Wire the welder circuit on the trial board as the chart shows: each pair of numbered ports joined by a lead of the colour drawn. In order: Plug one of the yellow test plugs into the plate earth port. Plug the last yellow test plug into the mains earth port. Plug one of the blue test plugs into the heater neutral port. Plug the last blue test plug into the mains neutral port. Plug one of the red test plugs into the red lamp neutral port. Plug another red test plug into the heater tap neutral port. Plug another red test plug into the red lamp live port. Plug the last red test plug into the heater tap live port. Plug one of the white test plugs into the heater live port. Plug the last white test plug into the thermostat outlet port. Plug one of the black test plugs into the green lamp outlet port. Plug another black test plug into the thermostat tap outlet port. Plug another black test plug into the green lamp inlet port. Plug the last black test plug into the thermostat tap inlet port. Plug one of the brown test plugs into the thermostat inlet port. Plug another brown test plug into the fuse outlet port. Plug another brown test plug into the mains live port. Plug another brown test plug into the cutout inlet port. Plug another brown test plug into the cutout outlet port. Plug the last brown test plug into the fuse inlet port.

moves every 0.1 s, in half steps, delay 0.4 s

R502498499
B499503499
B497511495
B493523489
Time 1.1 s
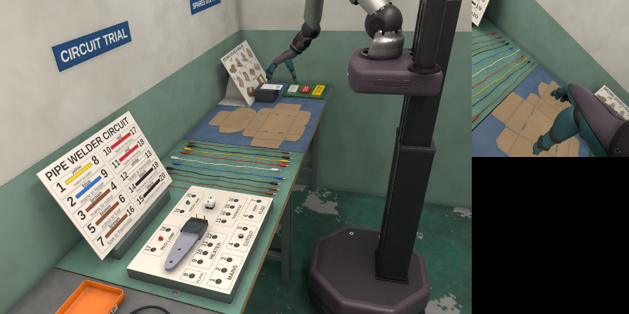C531 R540634645500600500404500528096t515488623i521606624m504606625r487607622l472604602e571500609

R501498494 B490535484
B487545479
B485552476
B484558473
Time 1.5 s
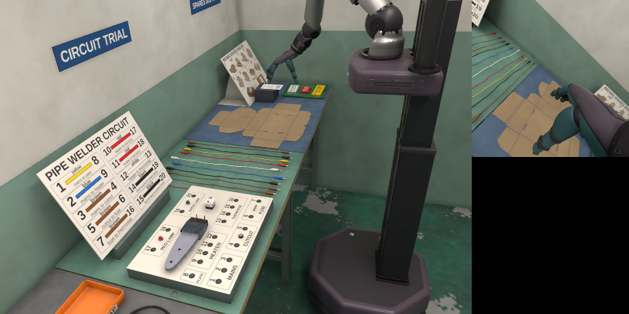C531 R541634642500600500405500530096t515488623i521606624m504606625r487607622l472604602e572500605

B483563471
B482565469
B482564470
B483561471
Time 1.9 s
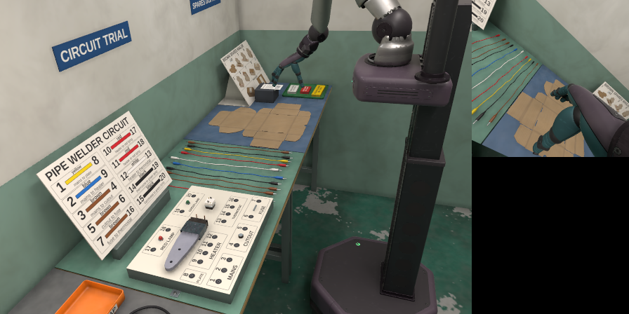C531 R546634625500600500407500536096t515488623i521606624m504606625r487607622l472604602e574500587

B485556474
B487549477
B489540481
B491530485
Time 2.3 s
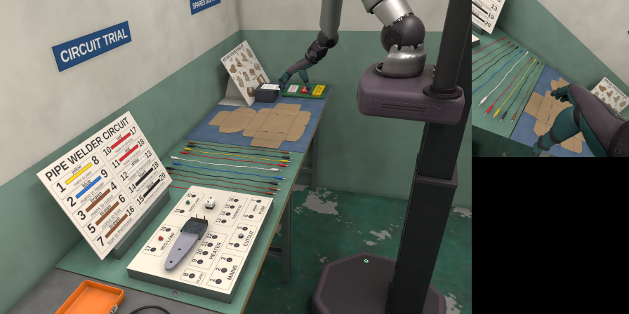C531 R550634604500600500410500544096t515488623i521606624m504606625r487607622l472604602e575500564

B494519491
B497508496
hold
hold
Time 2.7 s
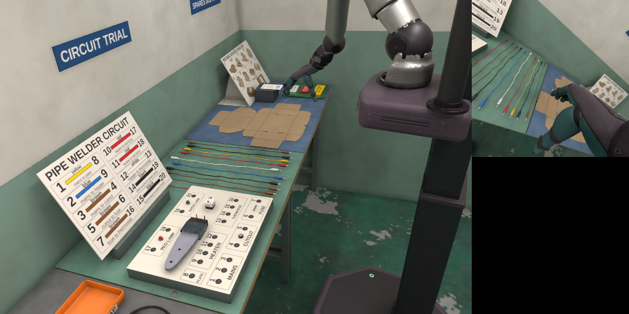C531 R552634590500600500413500550096t515488623i521606624m504606625r487607622l472604602e574500549

hold
hold
hold
hold
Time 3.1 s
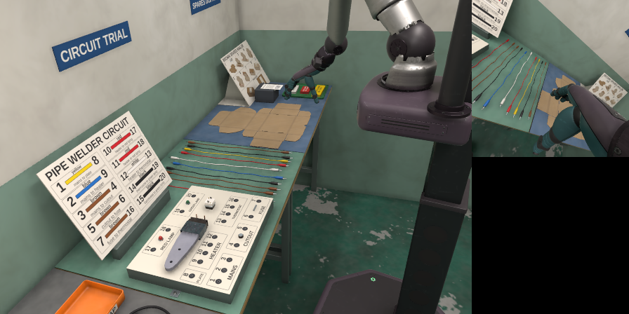C531 R553634589500600500414500550096t515488623i521606624m504606625r487607622l472604602e574500547

hold
hold
hold
R502498499
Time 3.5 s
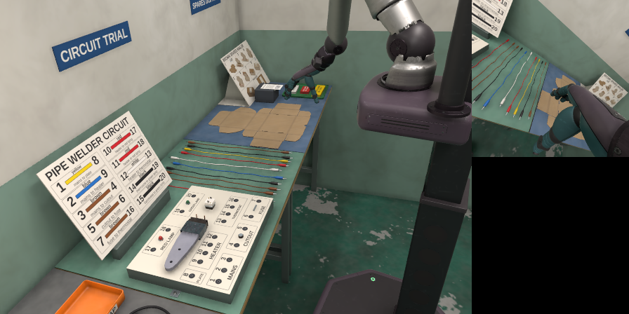C531 R552634589500600500414500550096t515488623i521606624m504606625r487607622l472604602e574500547

Re506502491
Re512504486
Re515506483
Re517506480
R500496498e518508478
Re521510474
Re524512471
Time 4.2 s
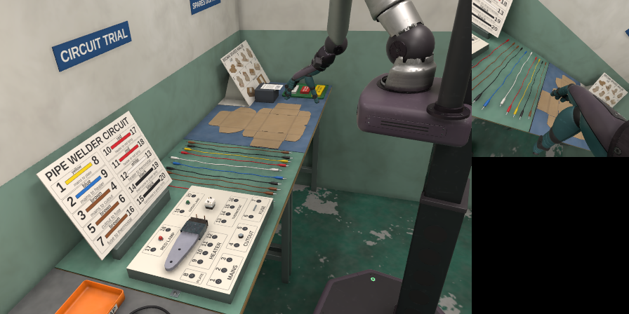C531 R553634589500600500414500550096t515488623i521606624m504606625r487607622l472604602e576501545

Re527516467
Re528518464
Re529520460
Re529524458
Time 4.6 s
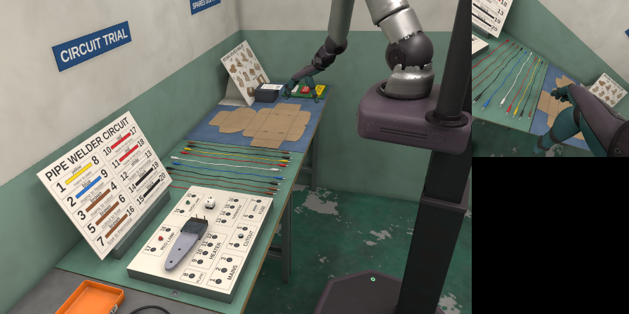C531 R552634589500600500414500550096t515488623i521606624m504606625r487607622l472604602e579502541

Re530526456
Re528528455
Re525530457
Re523532456
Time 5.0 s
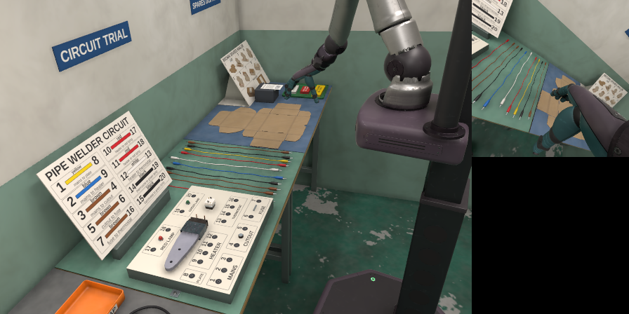C531 R552634589500600500414500550096t515488623i521606624m504606625r487607622l472604602e584505535

Re523534456
R502498500e523536456
Re523538458
Re522540460
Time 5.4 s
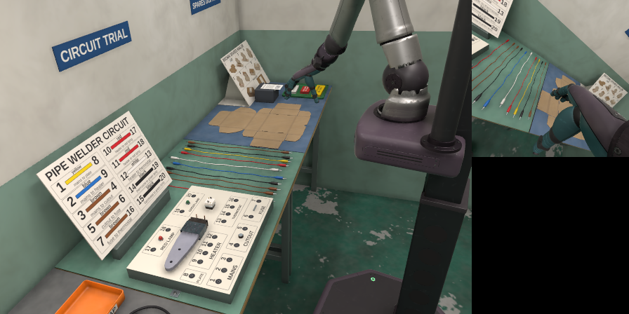C531 R552634588500600500414500550096t515488623i521606624m504606625r487607622l472604602e588510528

Re524540461
Re524542463
Re523542465
Re523544467
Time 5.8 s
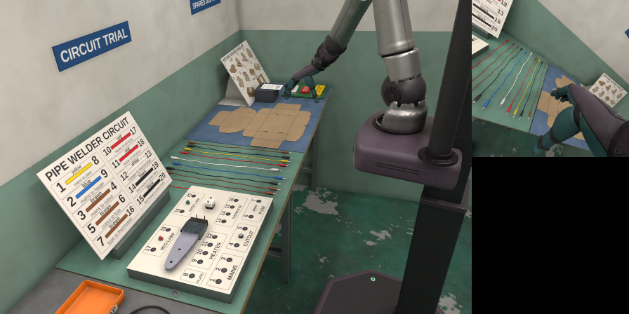C531 R552634589500600500414500550096t515488623i521606624m504606625r487607622l472604602e592516521

R502500500e525544467
Re524546469
Re524548471
R502500500e521542474
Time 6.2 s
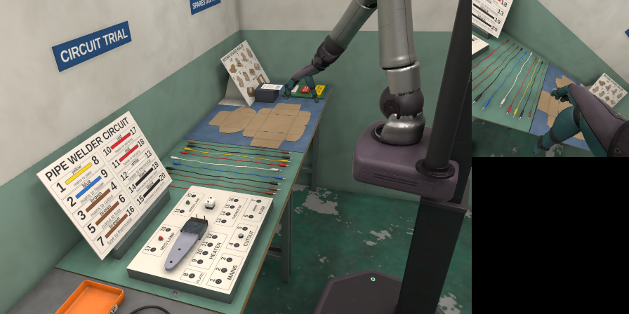C531 R552634589500600500414500550096t515488623i521606624m504606625r487607622l472604602e596523515

Re517534480
Re514526487
Re511520490
hold
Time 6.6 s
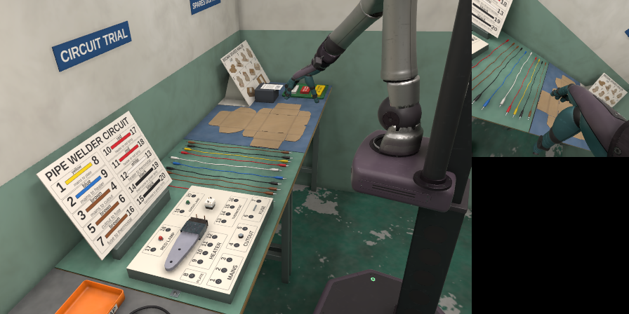C531 R552634589500600500414500550096t515488623i521606624m504606625r487607622l472604602e600531510

Re505512495
hold
hold
hold
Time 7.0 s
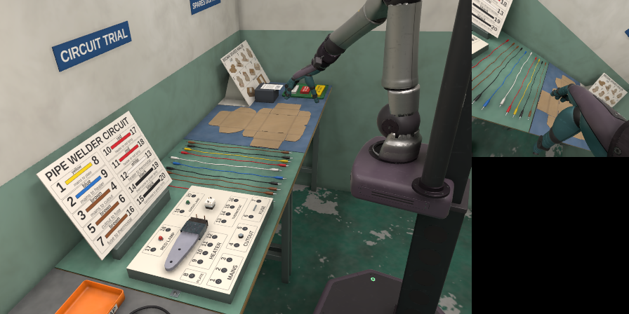C531 R552634589500600500414500550096t515488623i521606624m504606625r487607622l472604602e602535507

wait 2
Ri499500500m500491500r500498500
Ri497500500m500470494r500475500l501490505
Ri495500500m501448474r501445484l504460505
Ri495500500m502450454r502442458l507438483
Rm502471458r502464448l506449456
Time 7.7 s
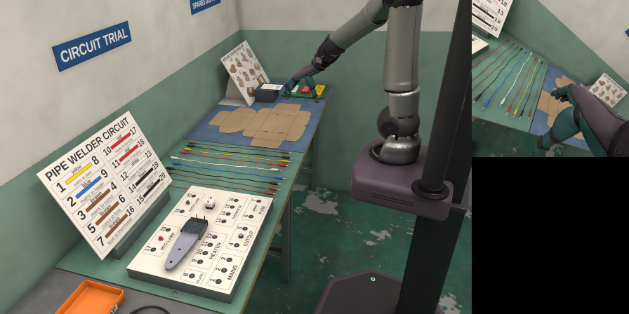C531 R552634589500600500414500550096t515488623i521606624m504606625r487607622l472604602e602535507

Rr501489463l503477457
Rr501499485l500499475
Rm500500498r501500496l500501494
Rl501500498
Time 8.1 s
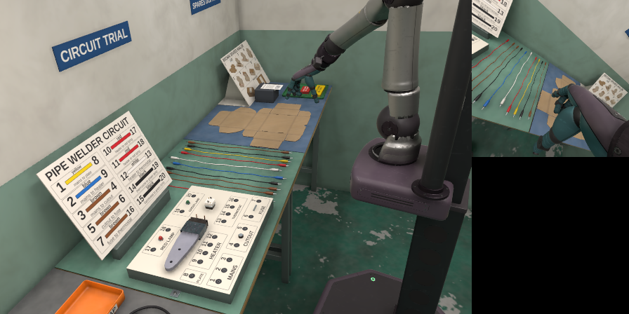C531 R552634589500600500414500550073t515488623i516605624m505547589r489544592l478548597e602535507

R500500498r500500499l501500498
R494500499501500502500
R486498497501498504500
R476498496502498509500l500500499
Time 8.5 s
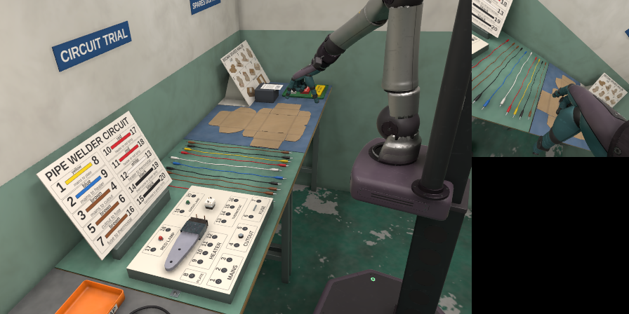C531 R552634589500600500414500550072t515488623i515605624m506543575r490540566l479538561e602535507

R467496494501496511500
R459496492503496513500
R451494490502496515500
R445492488504496517500
R437490486505498520500
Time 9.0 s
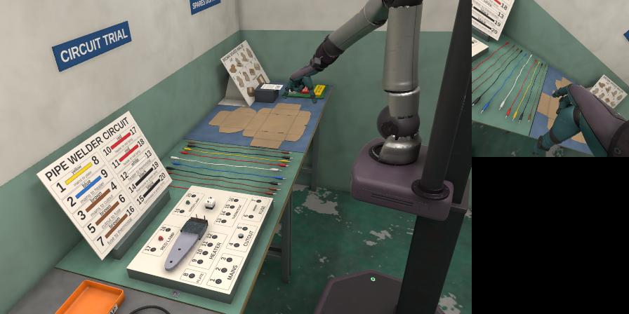C531 R549633588496600501413496549072t515488623i515605624m506544575r490540566l479539560e602536507

R434488485505498522500
R430488483504498524500
R428488482504500524500
R427490480504502524500e497502512
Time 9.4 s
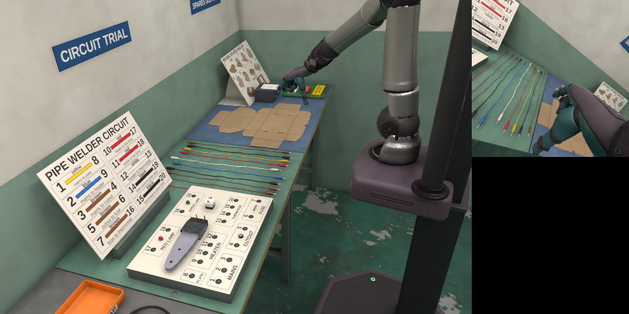C531 R539632587487599503413488547072t515488623i515605624m506544575r490540566l479539560e601536508

R429490480502504523500e499504512
R432492477500506523500e499504514
R434494473499508520500e495502513
R437500470498510518500e493502513
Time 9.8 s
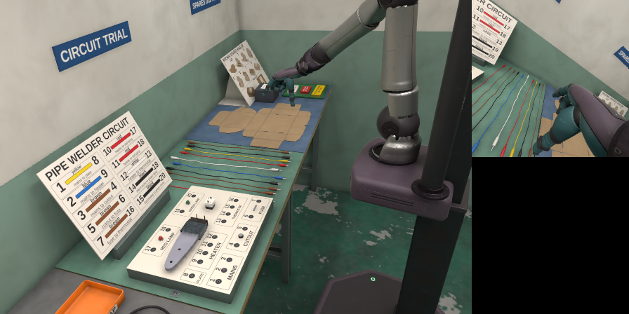C531 R527630584474597505415475546072t515488623i515605624m506544575r490540566l479539560e600536509

R442504467496512516500e493502513
R447510464493512513500e492504515
R454514462491512510500e492502515
R461520457488514505500e492504515
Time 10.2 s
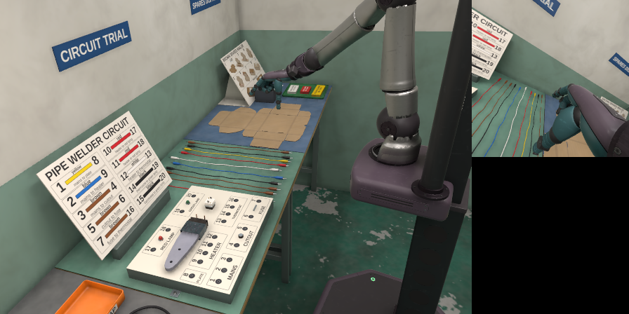C531 R515629580463593506420465550072t515488623i515605624m506544575r490540566l479539560e599536512

R468526455487514501500e492504515
R476532455487512495500e492504515
R484538455488508489500e492504515
R494544457490504481500e490504514
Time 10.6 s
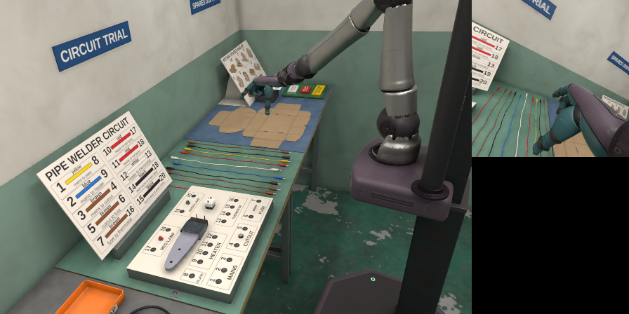C531 R506632574458591505426463557072t515488623i515605624m506544575r490540566l479539560e598537514

R500548457494500476500e488504514
R507548456495492472500e487504511
R511546455496486468500e487504511
R513542456496480468500e487504509
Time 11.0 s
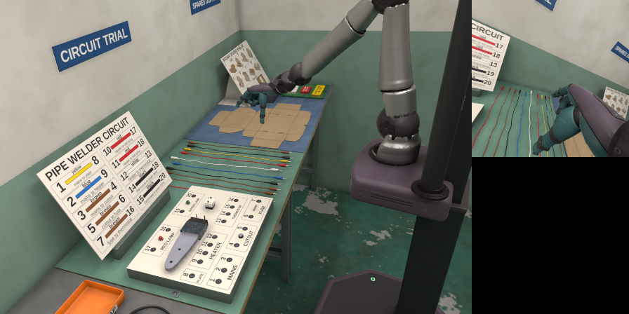C531 R502638566463593501428471563072t515488623i515605624m506544575r490540566l479539560e596537516

R511536455497476470500e487504509
R510532453494472474500e488504507
R508526452493468478500e486504507
R504520451492466482500e486504505
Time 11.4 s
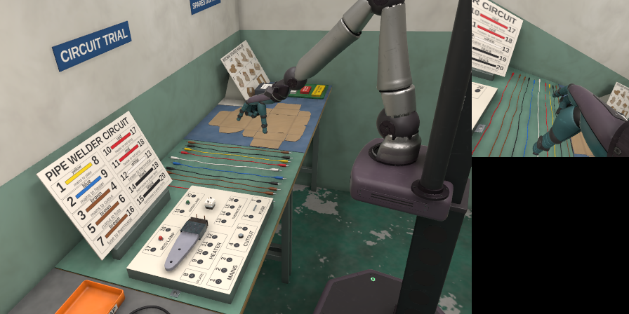C531 R504646559480598497421486559072t515488623i515605624m506544575r490540566l479539560e594538518

R500512451493464488500e488504505
R496508451494464492500e489504503
R495504453493466496500e489502503
R490500456492468498500e489502503
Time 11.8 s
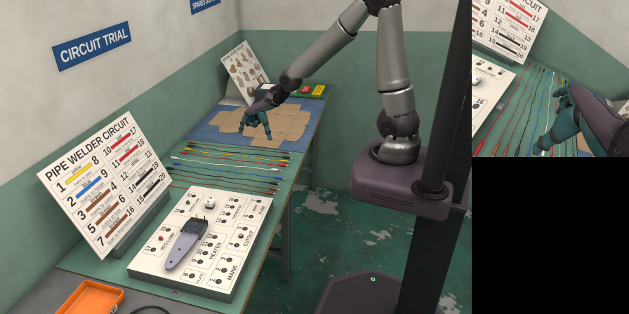C531 R506651551495600491411499545072t515488623i515605624m506544575r490540566l479539560e592539519

R490496458494470500500e491502504
R489494462493472502500e491504504
R490494467495474505500e493502502
R489494470494478507500e493502502
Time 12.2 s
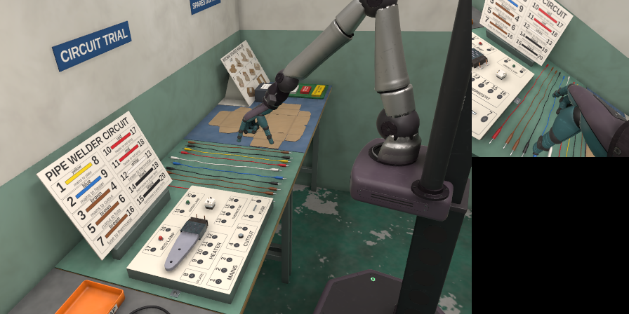C531 R505652543501599487404504527072t515488623i515605624m506544575r490540566l479539560e590539520

R490492475496482507500e495502503
R493492480497486505500e496502501
R495494486499490506500e498500501
R498496491499492504500
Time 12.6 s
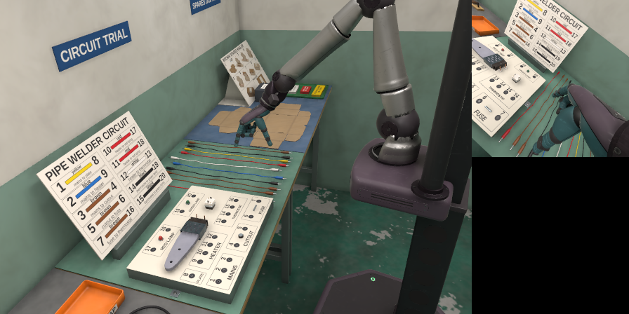C531 R503652537501599484401503512072t515488623i515605624m506544575r490540566l479539560e589540520

hold
hold
R502498499
hold
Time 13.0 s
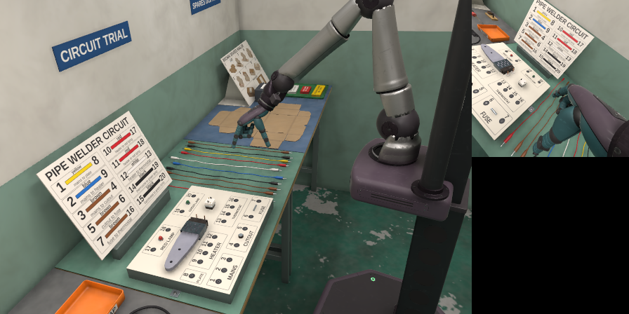C531 R501651534499599483400500504072t515488623i515605624m506544575r490540566l479539560e588540520

hold
hold
hold
R504498501
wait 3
R500498498503494503500t500504502i500492502
R496498493507486506500t500512501i500483498
R490500489512476511500t500513501i500484497
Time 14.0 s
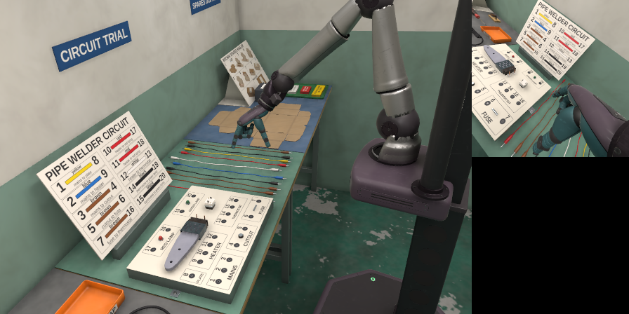C531 R501651534499599483400500503072t515488623i515605624m506544575r490540566l479539560e588540520

R485502486517468516500t500512501i500487490
R483502484520462519500t500506499i501488485
R482502483522460520500t500502497i501489487
R482502483522460520500t500505493i501491493
R480504483520460519500t500511485i501491499
